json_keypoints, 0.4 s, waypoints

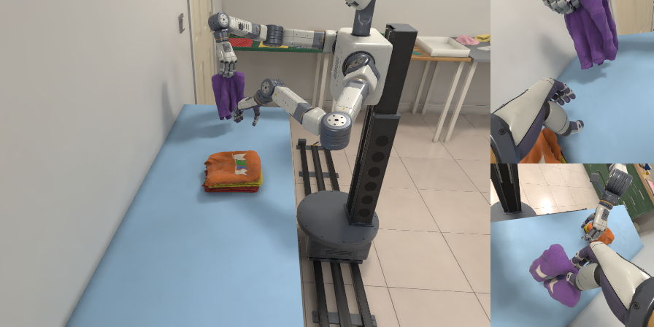R 607 -14 279, 14 -20 -97, -54 81 -25, 1, tips 17 42 122, 21 58 125, 3 57 125, -12 53 122, -28 54 109. L 505 195 148, 7 -13 -99, -88 45 -12, 50, tips 14 -15 124, 21 -79 125, 4 -80 126, -13 -80 122, -27 -81 109. Base. Camera 428 1546 816, 5 -83 -55, -100 -7 1
{"right": {"points": [590.0, 10.6, 395.0, 612.4, -22.3, 281.3, 601.3, -5.6, 276.2], "thumb": [16.9, 41.7, 122.4], "index": [21.0, 57.7, 125.2], "middle": [3.5, 57.2, 124.7], "ring": [-12.2, 52.8, 121.9], "little": [-28.0, 54.1, 109.4]}, "left": {"points": [496.6, 210.6, 266.5, 474.1, 210.7, 143.6, 535.7, 179.4, 152.0], "thumb": [14.4, -14.8, 124.4], "index": [21.3, -79.2, 125.4], "middle": [3.8, -79.6, 125.6], "ring": [-12.7, -79.9, 121.8], "little": [-27.4, -81.5, 109.4]}, "base": [0.0, 0.0, 0.000]}

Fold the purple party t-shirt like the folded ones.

{"right": {"points": [582.2, 7.7, 391.8, 618.2, -21.7, 280.7, 603.7, -9.4, 274.6], "thumb": [17.0, 51.6, 118.5], "index": [20.9, 50.3, 122.7], "middle": [3.8, 53.8, 123.2], "ring": [-12.2, 53.0, 121.9]}, "left": {"points": [496.4, 210.7, 266.6, 473.9, 210.8, 143.6, 535.6, 179.4, 152.1], "thumb": [14.6, -15.3, 124.4], "index": [21.3, -79.4, 125.4], "middle": [3.9, -78.9, 125.5], "ring": [-12.6, -80.1, 121.8], "little": [-27.3, -81.6, 109.4]}}
